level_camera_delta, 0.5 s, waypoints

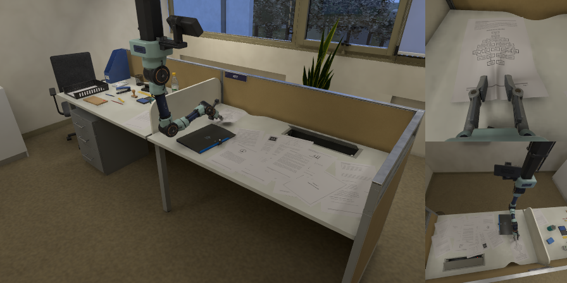R 27 914 1992, 41 64 65, 84 0 -54, 34. Base. Camera 1703, -1 49 87, 100 2 0

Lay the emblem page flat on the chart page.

R494429455500501500500 B500500500
